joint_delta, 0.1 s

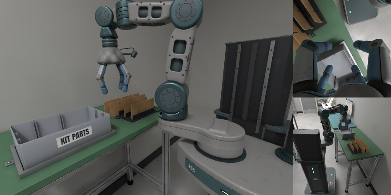R joints 67 -12 -17 110 -9 87 -76, 278 -344 208, 0 1 -100, 86 51 1, 82, tips 0 -48 158, 53 0 158, 0 53 158, -53 0 158. Torso joints 526. Base. Camera 491 216 307, -54 -80 -24, -82 56 -3

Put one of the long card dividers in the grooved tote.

R545524541500604456471479t500513500i488500500m500488500r513500500 B500500500
